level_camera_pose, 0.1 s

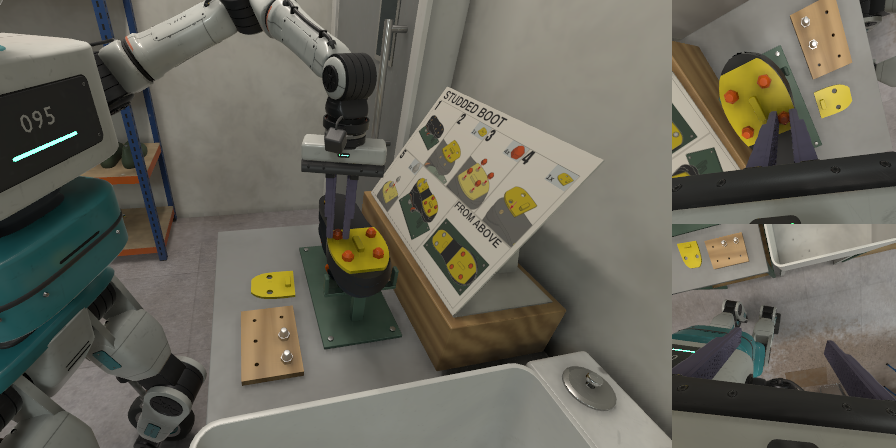R -293 89 194, 0 100 0, -12 0 -99, 128. L 26 356 534, 0 100 0, -100 0 4, 17. Base. Camera 536, 3 54 84, 100 -6 0
R427522298500600500488500401128 L506589384500600500400500504017 B500500500

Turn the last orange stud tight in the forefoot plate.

L506589384500600500403500525000
